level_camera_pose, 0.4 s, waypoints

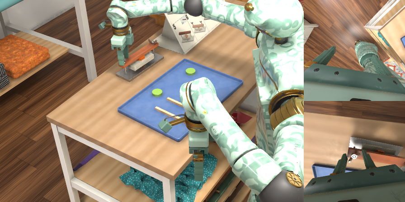R -176 1011 1597, 0 100 -1, 29 1 96, 45. L 67 879 880, 0 100 0, 8 0 100, 110. Base. Camera 1098, -4 61 79, 100 6 0
R456753649500600499529501596045 L517720470500600500508500600110 B500500500

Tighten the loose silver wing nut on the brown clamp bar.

R456753649500600499443500582045
